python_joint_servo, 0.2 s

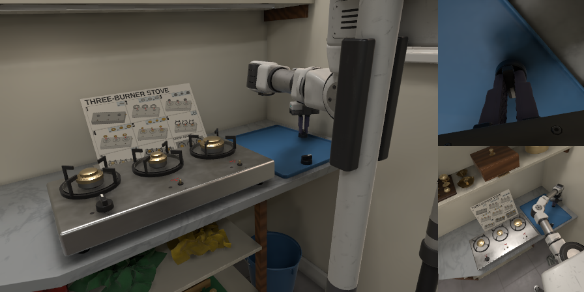R joints 0 90 99 70 87 82 -43, 753 -359 868, 0 0 -100, -46 -89 0, 11. Torso joints 663. Base. Camera -146 518 1269, 83 -44 -35, -48 -87 -6
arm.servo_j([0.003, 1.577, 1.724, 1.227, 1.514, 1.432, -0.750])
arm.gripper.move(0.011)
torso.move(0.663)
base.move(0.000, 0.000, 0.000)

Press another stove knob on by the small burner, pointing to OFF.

arm.servo_j([0.003, 1.583, 1.720, 1.228, 1.509, 1.438, -0.749])
arm.gripper.move(0.000)
